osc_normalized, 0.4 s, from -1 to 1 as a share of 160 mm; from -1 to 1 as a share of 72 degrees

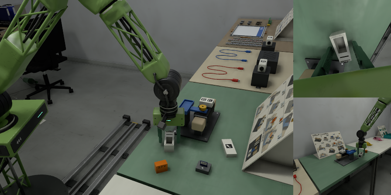R 828 -102 21, 0 1 -100, -100 4 0, 56. Base. Camera 843 -870 648, -10 87 -49, 99 8 -6

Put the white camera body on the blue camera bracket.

[0.000, 0.000, -0.002, 0.000, 0.000, 0.000, 0.97, 0.000, 0.000, 0.000]
